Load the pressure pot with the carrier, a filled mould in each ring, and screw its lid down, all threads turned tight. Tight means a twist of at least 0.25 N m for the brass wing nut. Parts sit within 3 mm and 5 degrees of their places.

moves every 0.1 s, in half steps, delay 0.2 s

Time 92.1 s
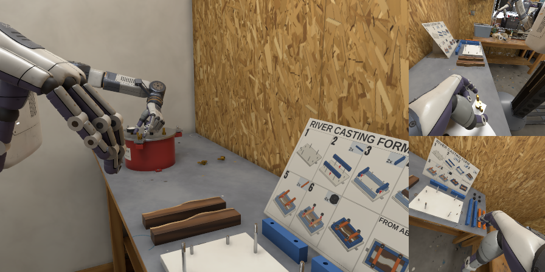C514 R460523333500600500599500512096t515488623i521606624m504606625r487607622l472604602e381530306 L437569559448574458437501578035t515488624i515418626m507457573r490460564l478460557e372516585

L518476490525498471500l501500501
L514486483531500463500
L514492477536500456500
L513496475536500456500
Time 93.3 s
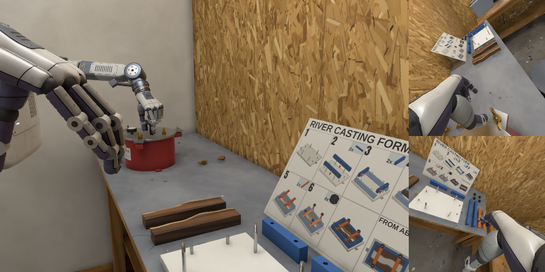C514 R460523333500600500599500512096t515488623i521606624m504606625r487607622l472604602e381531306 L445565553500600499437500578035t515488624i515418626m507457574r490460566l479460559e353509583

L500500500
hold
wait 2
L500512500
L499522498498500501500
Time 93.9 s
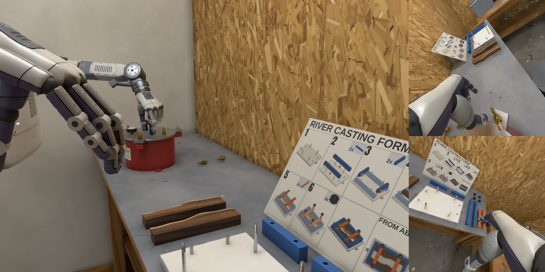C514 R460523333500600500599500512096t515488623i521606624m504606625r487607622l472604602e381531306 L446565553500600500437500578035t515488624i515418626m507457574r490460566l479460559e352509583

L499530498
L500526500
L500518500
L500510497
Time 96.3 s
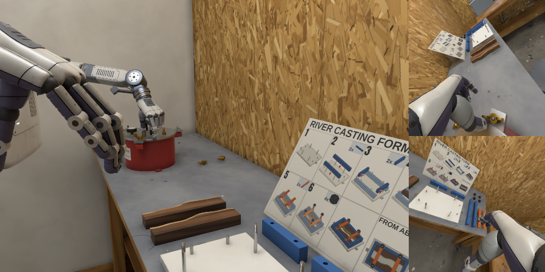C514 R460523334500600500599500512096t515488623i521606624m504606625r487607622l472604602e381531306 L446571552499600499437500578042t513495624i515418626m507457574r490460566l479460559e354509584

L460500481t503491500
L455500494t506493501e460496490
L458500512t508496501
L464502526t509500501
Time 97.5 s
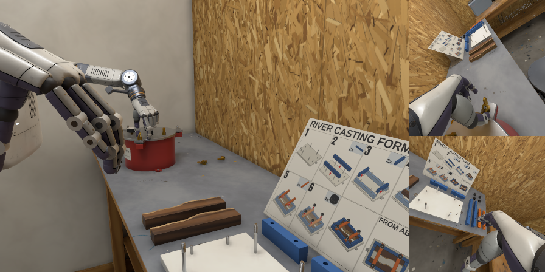C514 R460523333500600500599500512096t515488623i521606624m504606625r487607622l472604602e381531306 L441571556499600499437500578036t521489625i515418626m507457574r490460566l479460559e348508582

L517500462t493497499
L502500456t494494499
L485500458t497492500
L470500465t500491500
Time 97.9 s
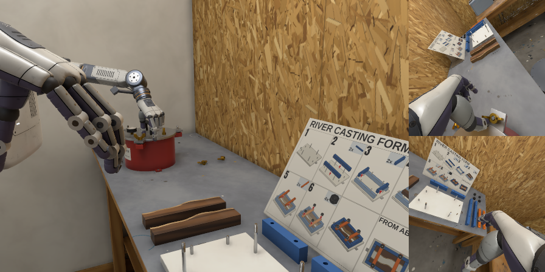C514 R460523334500600500599500512096t515488623i521606624m504606625r487607622l472604602e381531306 L446571552499600499437500578043t513495624i515418626m507457574r490460566l479460559e354510584

L460500479t504490501
L455500494t507492501
L458500512t509494501
L465502527t509499501
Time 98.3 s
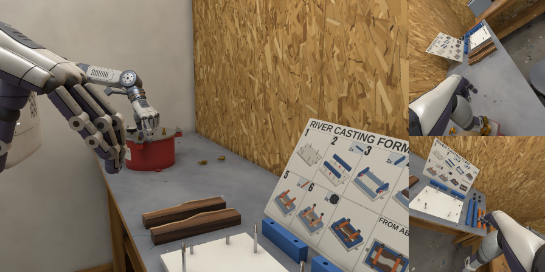C514 R460523334500600500599500512096t515488623i521606624m504606625r487607622l472604602e381531306 L441571547500600500437500578034t507487624i515418626m507457574r490460566l479460559e351509583

L479502540t508503500
L495504544t505506500
L514504541t502508500
L529502531t499509501
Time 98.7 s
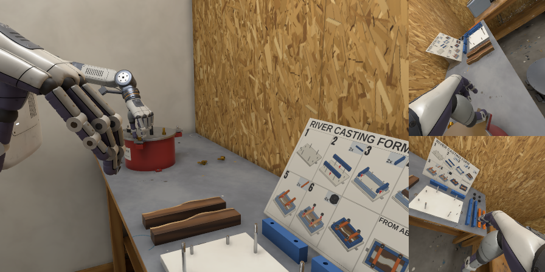C514 R460523333500600500599500512096t515488623i521606624m504606625r487607622l472604602e381531306 L436571551500600499437500578027t518479624i515418626m507457574r490460566l479460559e345507581

L538500517t496508501
L543500500t494507500
L539502485t493504500
L531502471t493500499
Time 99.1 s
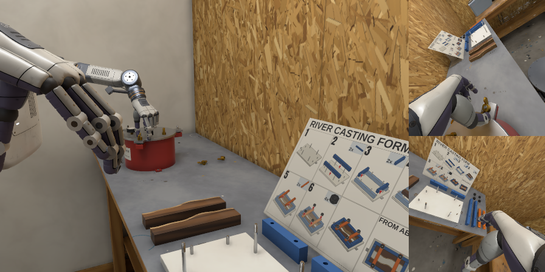C514 R460523333500600500599500512096t515488623i521606624m504606625r487607622l472604602e381531306 L441571557499600499437500578037t521490625i515418626m507457574r490460566l479460559e348508582

L516500460t494496500
L499500456t495493500
L482498458t497491500
L470500468t501490500
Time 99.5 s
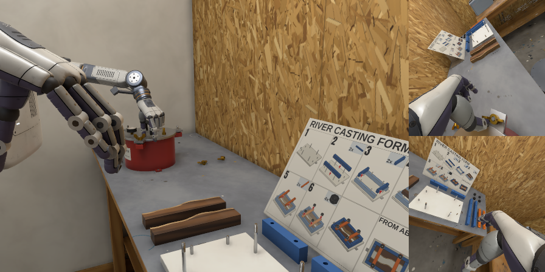C514 R460523334500600500599500512096t515488623i521606624m504606625r487607622l472604602e381531306 L446572551499600499437500578043t513496624i515418626m507457574r490460566l479460559e354509584

L459500483t504491500e462498493
L453500498t507493500
L458500515t508496500
L467502529t508500501
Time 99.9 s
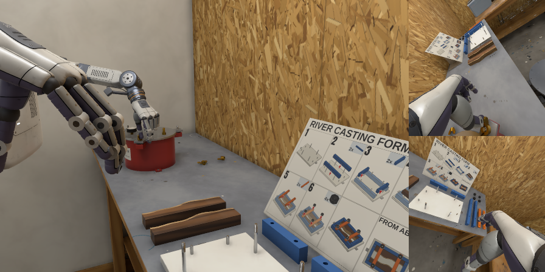C514 R460523333500600500599500512096t515488623i521606624m504606625r487607622l472604602e381531306 L441572547500600500437500578033t508485624i515418626m507457574r490460566l479460559e351509583

L481504540t506504501
L495504544t504507501
L514504541t502509501
L527504532t499509501
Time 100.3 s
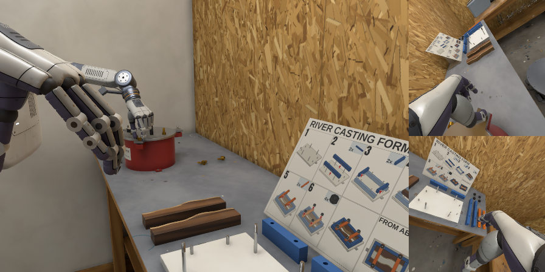C514 R460523333500600500599500512096t515488623i521606624m504606625r487607622l472604602e381531306 L436571552500600499437500578027t518480624i515418626m507457574r490460566l479460559e345508581

L539502514t497508500
L544502499t495506500
L538500483t494503500
L529500470t493499500
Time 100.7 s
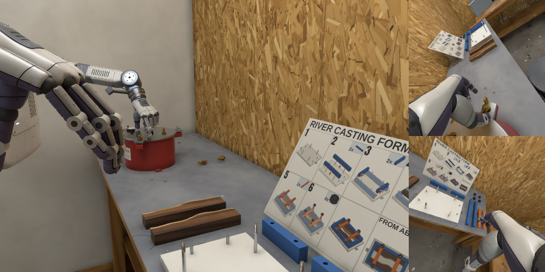C514 R460523333500600500599500512096t515488623i521606624m504606625r487607622l472604602e381531306 L441572556499600499437500578038t521490625i515418626m507457574r490460566l479460559e348509582

L511500461t493495499
L496500459t495493499
L480500464t498491500
L474498472t501490500
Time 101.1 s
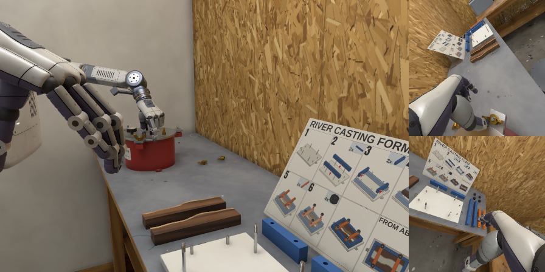C514 R460523334500600500599500512096t515488623i521606624m504606625r487607622l472604602e381531306 L446572551499600499437500578043t513495624i515418626m507457574r490460566l479460559e354510584

L484494487t504490500
L500488497t508492500
L513470510t511493501
L514456517t510496501
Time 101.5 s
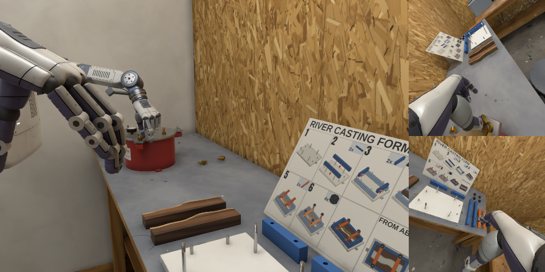C514 R460523334500600500599500512096t515488623i521606624m504606625r487607622l472604602e381531306 L443572548500600500437500578035t506488623i515418626m507457574r490460566l479460559e352509583

L510464515t507499501
Lt501503500
L500498503t498504500
Lt497504500
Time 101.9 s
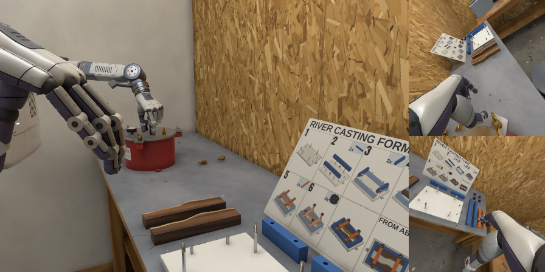C514 R460523333500600500599500512096t515488623i521606624m504606625r487607622l472604602e381531306 L446565550500600499437500578030t518483624i515418626m507457574r490460566l479460559e353509584

hold
hold
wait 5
L511500506500490500500
L524500516498480501500
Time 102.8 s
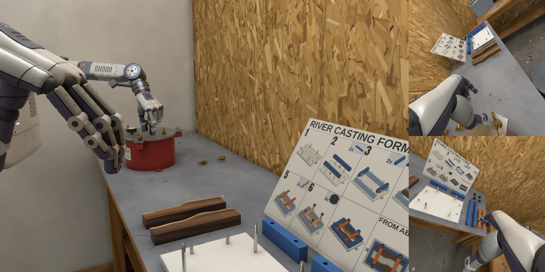C514 R460523333500600500599500512096t515488623i521606624m504606625r487607622l472604602e381531306 L446565551500600499437500578035t515487624i515418626m507457574r490460566l479460559e353509584

L545500530497462503500
L562500542495448504500
L574500550494438502500
L578500554493434501500
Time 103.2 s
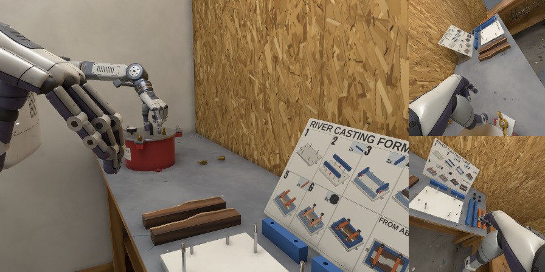C514 R460523333500600500599500512096t515488623i521606624m504606625r487607622l472604602e381531306 L451565554498600498424500566035t515487624i515418626m507457574r490460566l479460559e355510584

L579500556493432501500
L579500556493432501500
L579500556494432500500
L579500556493430498500
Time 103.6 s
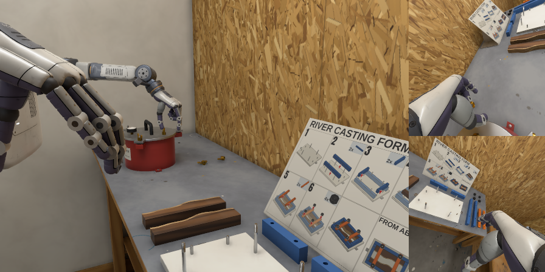C514 R460523333500600500599500512096t515488623i521606624m504606625r487607622l472604602e381531306 L466565565499600492404501527035t515487624i515418626m507457574r490460566l479460559e362511585

L578502554495432497500
L578506554495432497500
L574522552495434497500e566510496
L571542549496436495500e567512492
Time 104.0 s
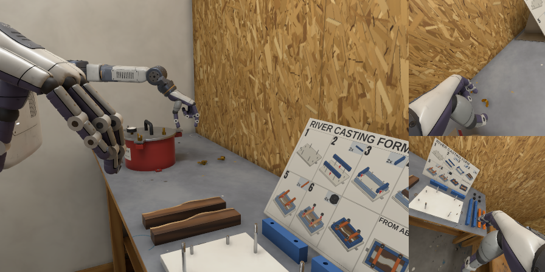C514 R460523333500600500599500512096t515488623i521606624m504606625r487607622l472604602e381531306 L482565575504599488402502482035t515487624i515418626m507457574r490460566l479460559e372514585

L566564546496440495500
L563580543496446495500
L561590543498446494500
L561592543499446496500
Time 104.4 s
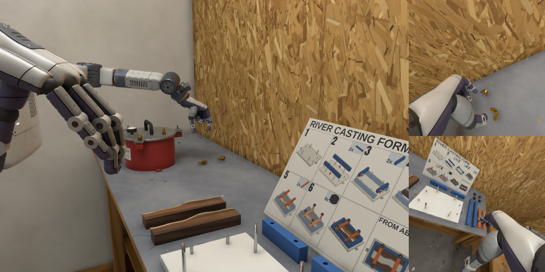C514 R460523333500600500599500512096t515488623i521606624m504606625r487607622l472604602e381531306 L495574584512598487417502444035t515487624i515418626m507457574r490460566l479460559e385516584

L558588540499448496500
L555582537499452496500
L542564527499462496500
L527544519500474497500e547520472
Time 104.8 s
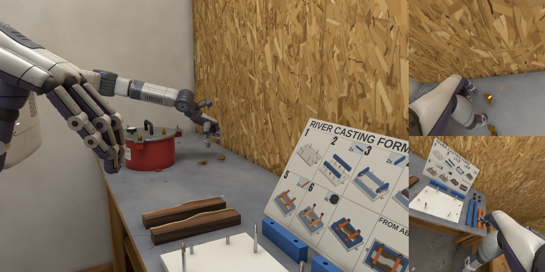C514 R460523333500600500599500512096t515488623i521606624m504606625r487607622l472604602e381531306 L507591592519598490441503419035t515487624i515418626m507457574r490460566l479460559e400524579

L512522511502486499500
hold
L500502500
hold
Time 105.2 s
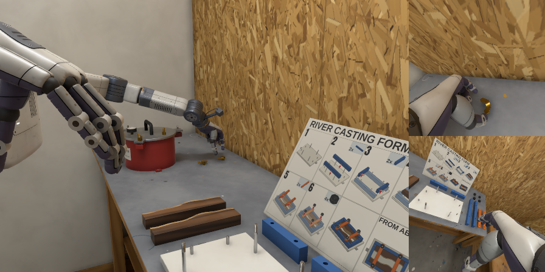C514 R460523333500600500599500512096t515488623i521606624m504606625r487607622l472604602e381530306 L512599596522597493455503411035t515487624i515418626m507457574r490460566l479460559e410529573

hold
hold
hold
L502506499
L504514499
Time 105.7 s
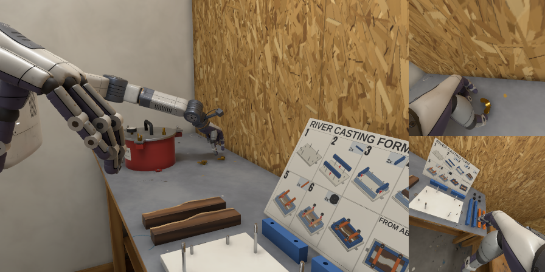C514 R460523333500600500599500512096t515488623i521606624m504606625r487607622l472604602e381531306 L512599596522597493455504411035t515487624i515418626m507457574r490460566l479460559e410529573

L504528499
L506534500t500499500
L504532499t500495500i501504500
L504522499t500499500i500502500
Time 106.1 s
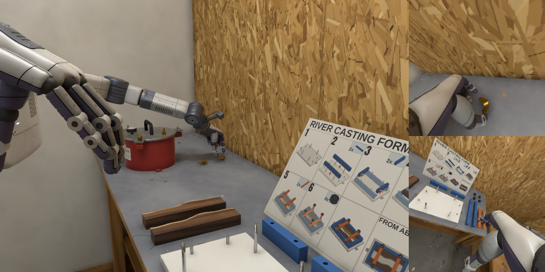C514 R460523333500600500599500512096t515488623i521606624m504606625r487607622l472604602e381531306 L513602596522597493455504411035t515487624i515418626m507457574r490460566l479460559e411530572

L502512499t500495500i500504500
Lt500502500i500500499
Li500499500
Lt500496500i500505500
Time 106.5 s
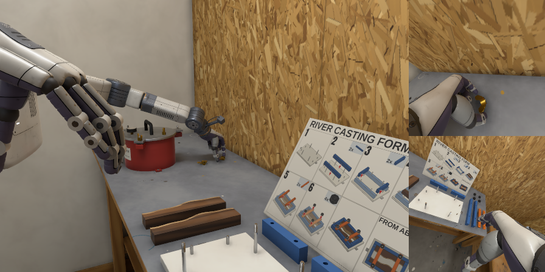C514 R460523333500600500599500512096t515488623i521606624m504606625r487607622l472604602e381531306 L514606595522597493455504411030t515484624i515422626m507457574r490460566l479460559e413533571

Li500505500
Li500506500
Lt500496500i500506500
Lt500496500
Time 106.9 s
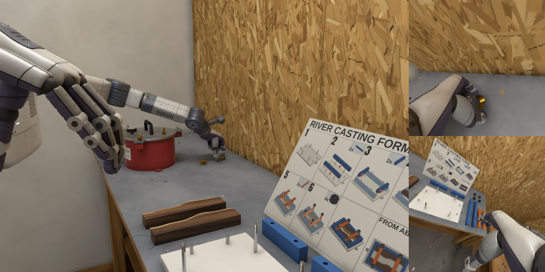C514 R460523333500600500599500512096t515488623i521606624m504606625r487607622l472604602e381531306 L514606595522597493455504411025t515482624i515426625m507457574r490460566l479460559e413533571

Lt500496500
Lt499498500i500503500
Lt500494499i501507499m500500499r500500499
Lt500490498i501511497m500500497r500500497l500500497
Lt500491498i501509498
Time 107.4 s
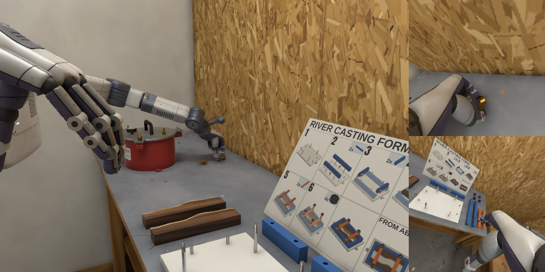C514 R460523333500600500599500512096t515488623i521606624m504606625r487607622l472604602e381531306 L514606595522597493455504411021t515479625i515430626m507457574r490460566l479460559e413533571

Lt500495499m500500497r500500497
Lt500500501i500500501m500500497r500500497l500500498
Lt500501501m500500497l500499498
Lm500499498r500499498
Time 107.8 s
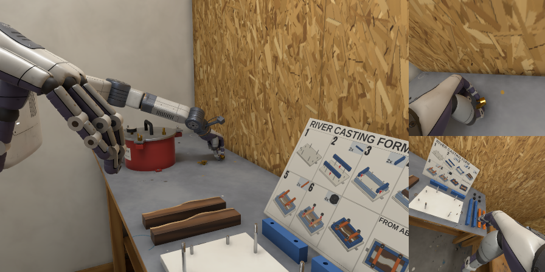C514 R460523333500600500599500512096t515488623i521606624m504606625r487607622l472604602e381531306 L514606595522597493455504411008t515471623i516438624m507457571r490460563l479460556e413533571

Lt500499500i500501500m500499500r500499500
Lt500499500l500500501
Lt500503500i499496500m500500502r500500502
Lt500511501i499487501m500501504l501502503
Lt500515501i499482501r500500502l500501504
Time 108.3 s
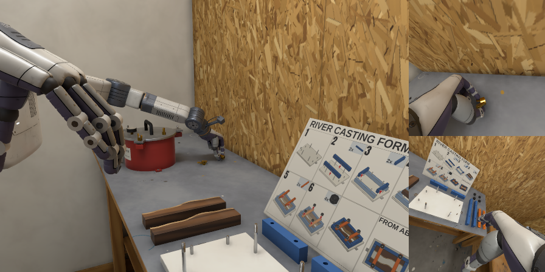C514 R460523333500600500599500512096t515488623i521606624m504606625r487607622l472604602e381531306 L514606595522597493455504411010t515472624i516438625m507456568r490459561l478459555e413533571

Lt500513500i500485500m499501503r500500502l501501503
L500502500t500511500m499500503l500500502
Lt499507499r500500502
Lt500505499
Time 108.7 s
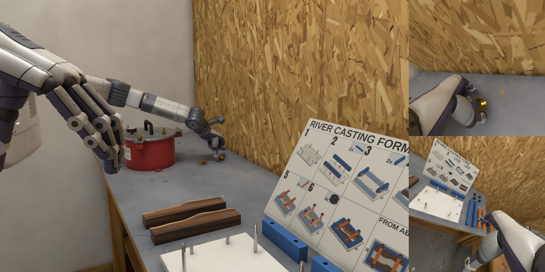C514 R460523333500600500599500512096t515488623i521606624m504606625r487607622l472604602e381531306 L514606595522597493455504411032t515485625i515420625m506457572r490459564l479461559e413533571

hold
L500494500t500502500r500501501
L498486501
L497474503t500499500
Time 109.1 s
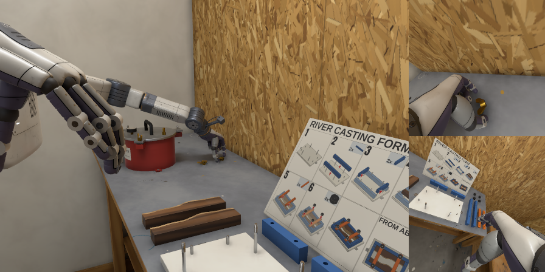C514 R460523333500600500599500512096t515488623i521606624m504606625r487607622l472604602e381531306 L514606595522597493455504411037t515490624i515418625m506457574r490459565l479461559e413533571

L494468502t500497500
L496468501
L498476501
L500488500
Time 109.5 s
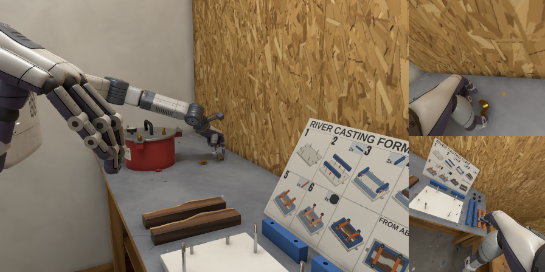C514 R460523333500600500599500512096t515488623i521606624m504606625r487607622l472604602e381531306 L513602596522597493455504411037t515490624i515418625m506457574r490460566l479461559e412531572

L498496501
hold
hold
hold
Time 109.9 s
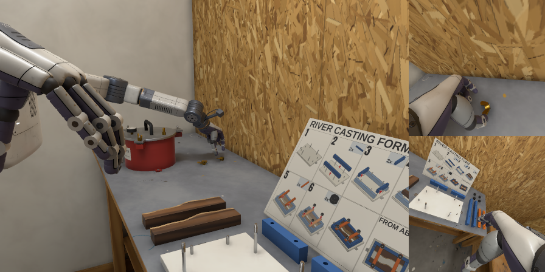C514 R460523333500600500599500512096t515488623i521606624m504606625r487607622l472604602e381531306 L513599596522597493455504411036t515489624i515418625m506457574r490460566l479461559e411530573

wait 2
L499500498494496500500t500488500i500512500
L496498498490492498500
L492496497482486494500t500489500i500512500
L486498493475480492500t500491500i500505500
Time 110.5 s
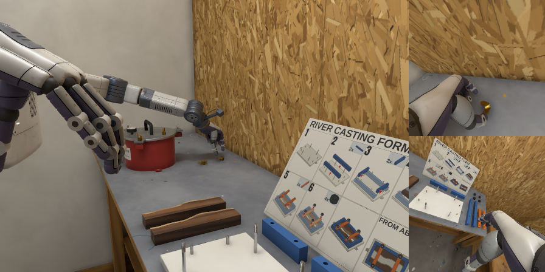C514 R460523333500600500599500512096t515488623i521606624m504606625r487607622l472604602e381531306 L512599596522597491456502410027t515483624i515424625m506457574r490460566l479461559e410530573

L484498493469476492500i500504500
L484500493471476491500t500498500i500504500
L488500495477480491500i500501500
L490502495484486493500t500497499i500504499m500499499
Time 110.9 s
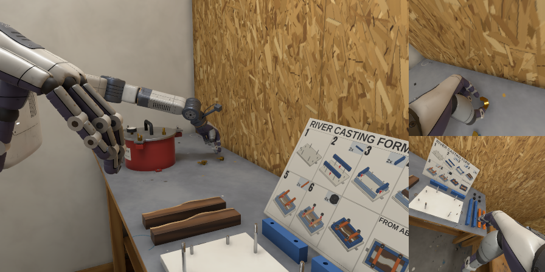C514 R460523333500600500599500512096t515488623i521606624m504606625r487607622l472604602e381531306 L510599594529593479469489406013t515472624i515432625m506457574r490460566l479461559e408530574

L496500498492492497500t500498500i500502500m500499500
Lt500498500i500504500
Lt500495499i500507498m500500498r500499498l500500498
Lt500499500i500502499m500500501r499500500l501500500
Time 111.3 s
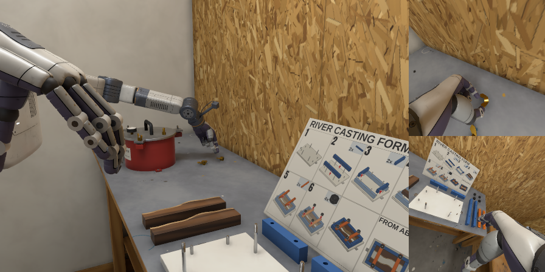C514 R460523333500600500599500512096t515488623i521606624m504606625r487607622l472604602e381531306 L509599593535590473476481405010t515471624i516435625m506456574r490460566l479461559e405530576

Lt499501501i499497501m500500501l500500501
hold
Lt500502501r500500501
hold
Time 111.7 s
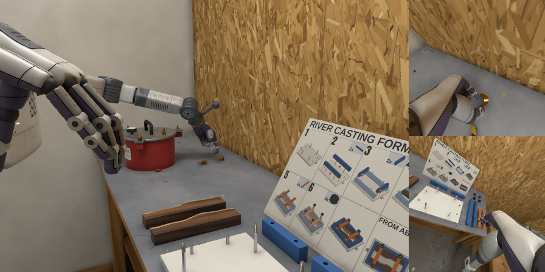C514 R460523333500600500599500512096t515488623i521606624m504606625r487607622l472604602e381531306 L509599593535590473476481405009t515470624i515437625m506456574r490460566l479461559e405530575

hold
L502506499e504496499
L503514497
L506526495
L509534495t500498500i500502500
L507532496
